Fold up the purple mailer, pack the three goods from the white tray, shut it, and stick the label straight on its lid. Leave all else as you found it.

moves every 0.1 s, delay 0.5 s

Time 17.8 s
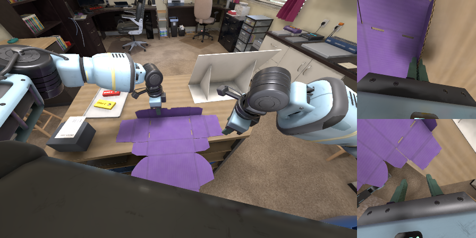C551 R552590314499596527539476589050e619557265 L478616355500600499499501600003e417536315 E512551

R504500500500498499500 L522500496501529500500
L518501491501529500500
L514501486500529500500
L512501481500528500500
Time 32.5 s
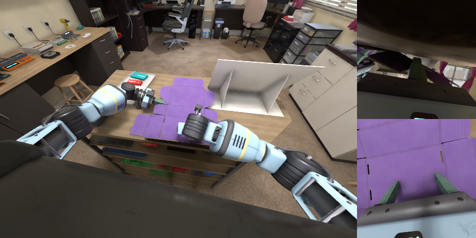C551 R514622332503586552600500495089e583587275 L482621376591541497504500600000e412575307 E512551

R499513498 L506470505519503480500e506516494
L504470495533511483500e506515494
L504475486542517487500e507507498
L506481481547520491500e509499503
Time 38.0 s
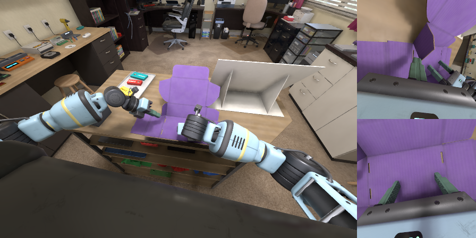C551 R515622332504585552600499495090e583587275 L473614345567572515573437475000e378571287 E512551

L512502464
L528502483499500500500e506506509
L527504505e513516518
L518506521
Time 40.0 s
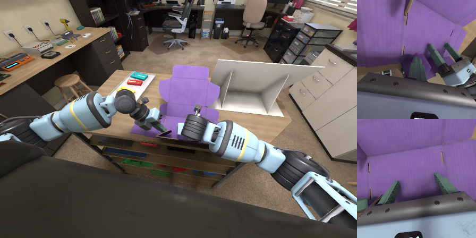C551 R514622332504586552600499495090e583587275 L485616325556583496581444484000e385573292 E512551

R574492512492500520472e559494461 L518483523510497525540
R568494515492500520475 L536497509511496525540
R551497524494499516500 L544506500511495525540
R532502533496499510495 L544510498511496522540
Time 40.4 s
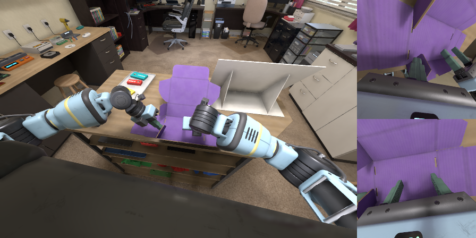C551 R522611332495588548600508496058e596582272 L477613332554584497583446484000e384568293 E512551

R518507541497500506500 L531523498507497514540
R511509545498500506495 L516532499503499507528
R504510542500499509500 L505533499e509511498
R498510537501497513500 L501528499
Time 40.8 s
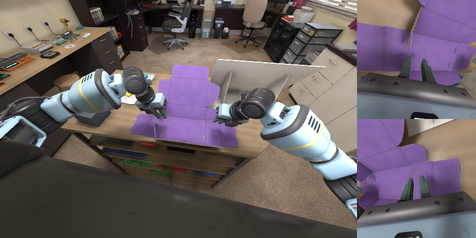C551 R548607336473588538595532494012e612580261 L482607340526596510595476482033e398565305 E512551

R486510527504494522500 L501521500
R477510517507493529500 L500518499
R482508507505496521500 L500510500
hold
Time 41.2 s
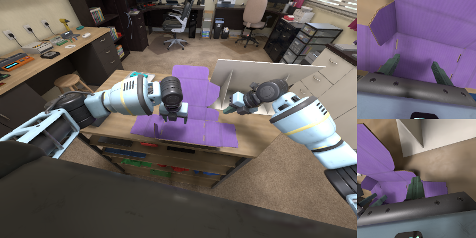C551 R558609353461586533590543493000e609578265 L496615339503598520599500485090e419567312 E512551

hold
L500510499
hold
hold
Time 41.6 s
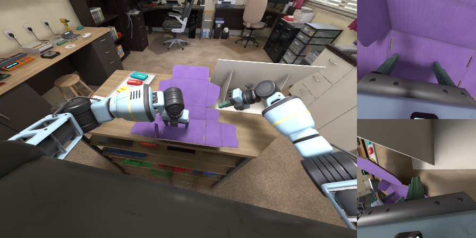C551 R553613366432565533570571503000e597583271 L497624340503598521599500485090e420570311 E512551

R500501502
R500501502500499500500
hold
hold
hold
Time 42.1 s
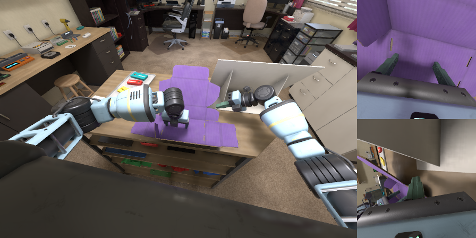C551 R552613366430563533568573504000e597583271 L497624340503598521599500485090e420570311 E512551

R496500492
R491500483500500499500
R492501475501500497500
R493500472502501496500
R490506469500500495500e519509477
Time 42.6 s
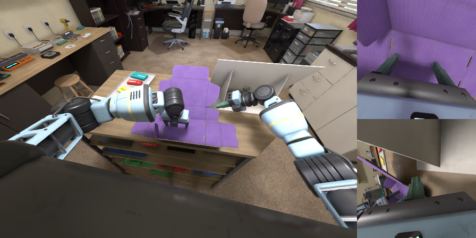C551 R552614366430563533568573505000e597583271 L497624340503598521599500485090e420570311 E512551

R485508470500500494500
R481500478502501494500
R477500483502502495500
R473500492501502494500
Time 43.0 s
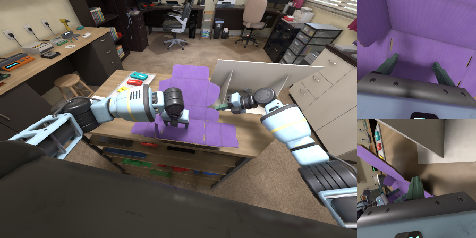C551 R550611359432564535570572506000e603587263 L497624340503598521599500485090e420570311 E512551

R471499501501501494500
R473500509502501494500
R476502513502501495500
R482502517501501497500
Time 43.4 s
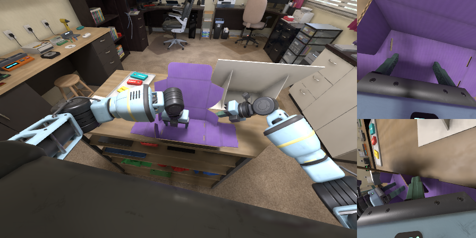C551 R543613347438569538576565506000e607590257 L497624340503598521599500485090e420570311 E512551

R490502516
R501500502
R511500485500498501500
R524500476500493502500
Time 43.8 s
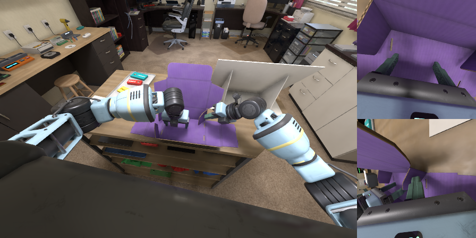C551 R531613347445573541581558506000e601590263 L497624340503598521599500485090e420570311 E512551

R532499474502485500500
R532500466507472492500
R526501459513460485500
R522502458516454481500
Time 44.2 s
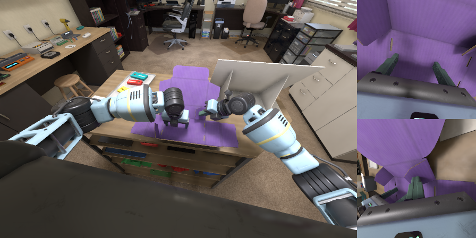C551 R528613351447574542582557505000e598589265 L497624340503598521599500485090e420570311 E512551

R520502461516453480500
R520502463515453479500
R520501464515454480500e516480495
R515500462512462484500e517483491
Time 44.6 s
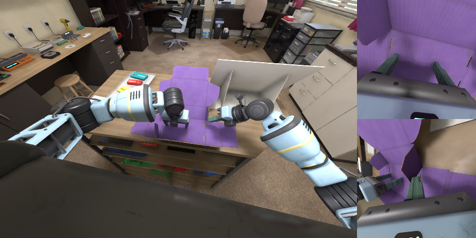C551 R539613339441574532581553526000e610588256 L497624340503598521599500485090e420570311 E512551

R509500459509471487500
R496502458505484493500
R484501465501495498500
R475502484
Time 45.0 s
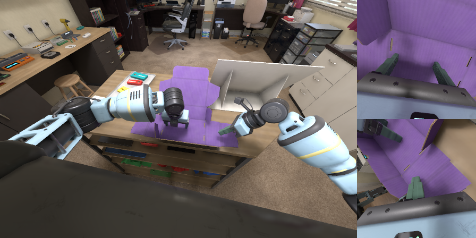C551 R550614319452587511547515587000e620579251 L497624340503598521599500485090e420570311 E512551

R472503507
R481504523
R493505530
R499503532
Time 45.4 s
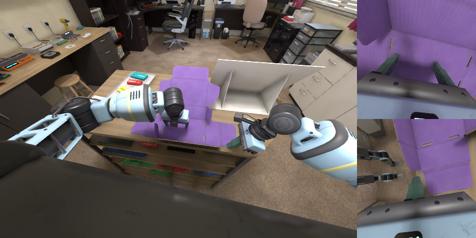C551 R551613302462592506515499599000e625577246 L497623340503598521599500485090e420570311 E512551

R497502532
R492500530
R485499527
R478498521
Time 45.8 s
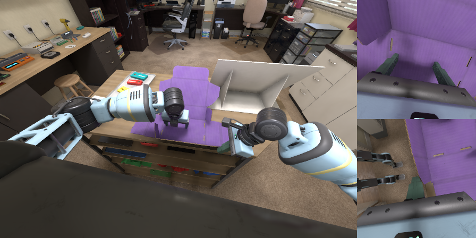C551 R542615305463593505514500599000e619580254 L497623340503598521599500485090e420570311 E512551

R473498514
R472500505
R473503497
R477503492
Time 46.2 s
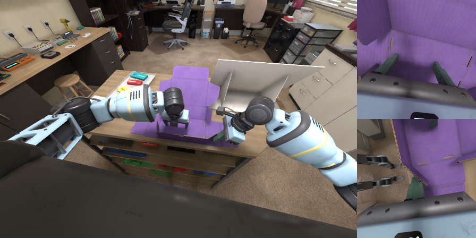C551 R539615317463593505514501599000e611580262 L497623340503598521599500485090e420570311 E512551

R484502491
R502501501
R520499512
R536495518500500499500
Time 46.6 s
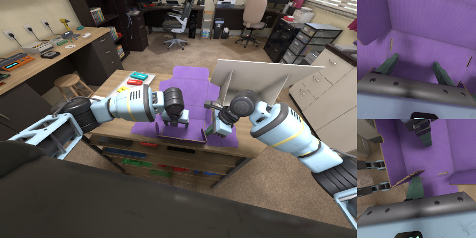C551 R528615322463593505514500599000e603581268 L497623340503598521599500485090e420570311 E512551

R541489519500500497524
R533477520499500494500
R520468520498500492540
R507468518498499492538
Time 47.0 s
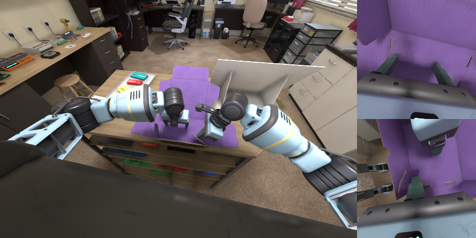C551 R524615319463593506514500599000e602581269 L497623340503598521599500485090e420570311 E512551

R500476515497500493540
R497488513496500495537
R496497512496500497540
R496501512496500499535
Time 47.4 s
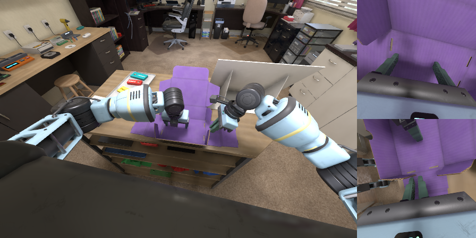C551 R540607328469595505515500599024e606573271 L497623340503598521599500485090e420570311 E512551

R497501511497500499500
R498502507498500499500
hold
hold
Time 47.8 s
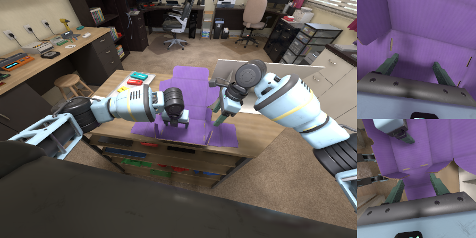C551 R540599334477597500514503599082e599566278 L497623340503598521599500485090e420570311 E512551

hold
R499508502498500501500
R498515502496501501500
R498514500
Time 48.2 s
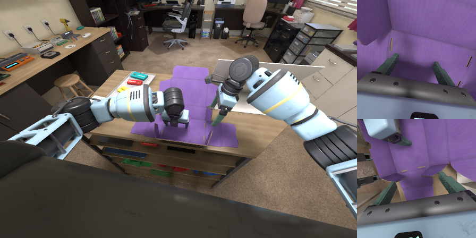C551 R539599337478598496515507599110e596565280 L497623340503598521599500485090e420570311 E512551

R499508497
R499506490e507502496
R498507484499500500495
R497508482500500500500
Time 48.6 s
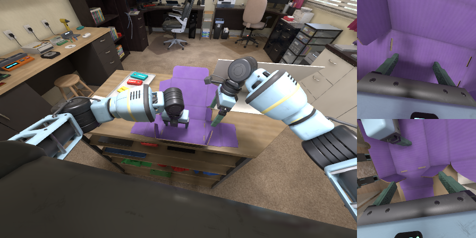C551 R538602338478597494515510598110e595566281 L497623340503598521599500485090e420570311 E512551

R497510484501499499500
R499510490503499499500
R499511496505500499473
R499511502503500499500
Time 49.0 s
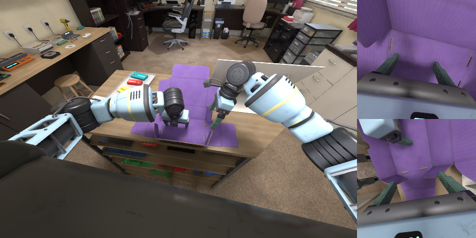C551 R538603334478597495516508598110e597567279 L497624340503598521599500485090e420570311 E512551

R497512505501500499466
R495512506
R493512505500500500481
R492513504
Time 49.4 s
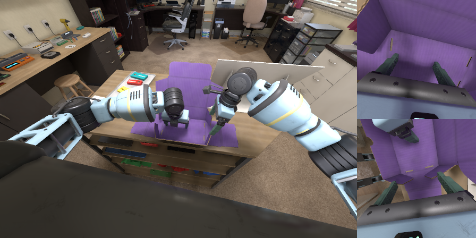C551 R537605330479598501515502599098e600569277 L497624340503598521599500485090e420570311 E512551

R492512503
R491514503
R492516503
R496516502
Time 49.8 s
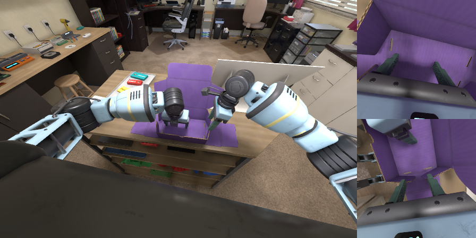C551 R535607332479598504515500599042e599570277 L497624340503598522599500485090e420570312 E512551

hold
hold
hold
L499483497497500500485
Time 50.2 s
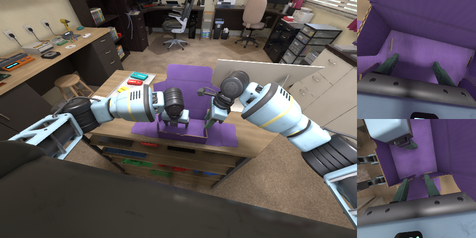C551 R531607332479598504515499599040e597571278 L497624340503598522599500485090e420570312 E512551

L498455494495500501469
L496437497495499500500e497469509
L489443497494500500469e492470506
L470462502494501496500e469482496
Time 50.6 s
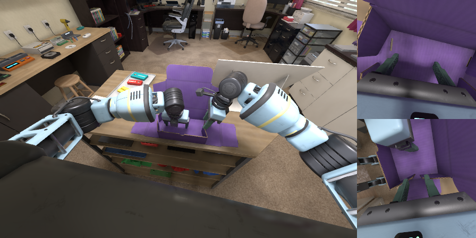C551 R531608332478597505515499599040e597571278 L497624340503598522599500485090e420570312 E512551

L451484507493501492474e447495484
L440498510493501490500e437501475
L437500512493501489483
R506514501 L438505512493501489500
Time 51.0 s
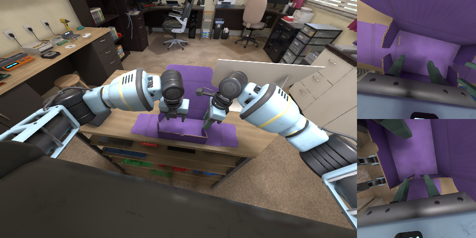C551 R531607332478597505515499599040e597571278 L494602337503599515599500485045e418560314 E512551

R509514500498500498510 L439509512493501487492
R511514499 L440514513493501485500
R512515499 L443517513494501483500
R512516499 L455523511494501483500
